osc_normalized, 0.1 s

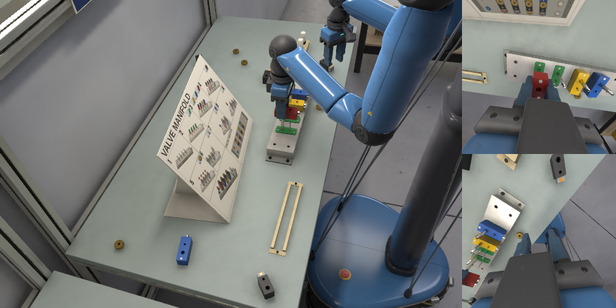R 264 -241 140, 0 0 -100, -69 -72 0, 38. L 372 29 117, 0 0 -100, 2 -100 0, 28. Base. Camera 147 945 953, 28 -62 -73, -94 -33 -9

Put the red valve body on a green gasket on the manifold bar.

[0.000, 0.000, 0.000, 0.000, 0.000, 0.000, 0.20, 0.002, -0.001, -0.017, 0.000, 0.000, 0.000, 1.00, 0.000, 0.000, 0.000]
